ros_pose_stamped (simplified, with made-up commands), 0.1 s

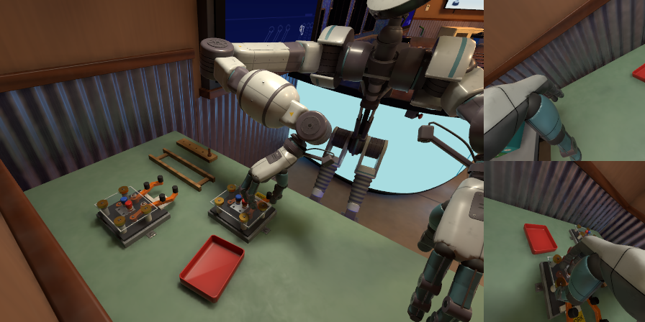R 678 -140 103, 3 -3 -100, 71 -70 4, 43, tips 21 27 153, 34 89 154, 8 90 154. L 811 220 240, 0 -1 -100, -100 0 0, 119, tips 21 14 152, 30 -130 154, 6 -130 154. Base. Camera 1166 80 600, -70 -43 -56, -55 84 4
right_pose: {position: {x: 0.6780, y: -0.1401, z: 0.1034}, orientation: {x: 0.922, y: 0.387, z: 0.008, w: 0.021}}
right_gripper: {position: 0.0426}
right_thumb: {thumb_x: 0.0208, thumb_y: 0.0267, thumb_z: 0.1530}
right_index: {index_x: 0.0337, index_y: 0.0892, index_z: 0.1545}
right_middle: {middle_x: 0.0084, middle_y: 0.0900, middle_z: 0.1542}
left_pose: {position: {x: 0.8115, y: 0.2200, z: 0.2404}, orientation: {x: 0.706, y: -0.708, z: 0.004, w: 0.000}}
left_gripper: {position: 0.1190}
left_thumb: {thumb_x: 0.0214, thumb_y: 0.0135, thumb_z: 0.1519}
left_index: {index_x: 0.0299, index_y: -0.1296, index_z: 0.1536}
left_middle: {middle_x: 0.0058, middle_y: -0.1302, middle_z: 0.1545}
base: {forward: 0.0000, left: 0.0000, turn_left: 0.000}

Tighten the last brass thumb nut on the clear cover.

right_pose: {position: {x: 0.6896, y: -0.1686, z: 0.1184}, orientation: {x: 0.876, y: 0.481, z: 0.010, w: 0.020}}
right_gripper: {position: 0.0412}
right_thumb: {thumb_x: 0.0214, thumb_y: 0.0269, thumb_z: 0.1538}
right_index: {index_x: 0.0337, index_y: 0.0882, index_z: 0.1545}
right_middle: {middle_x: 0.0092, middle_y: 0.0890, middle_z: 0.1547}
left_pose: {position: {x: 0.8108, y: 0.2192, z: 0.2409}, orientation: {x: 0.706, y: -0.708, z: 0.004, w: 0.000}}
left_middle: {middle_x: 0.0058, middle_y: -0.1301, middle_z: 0.1545}
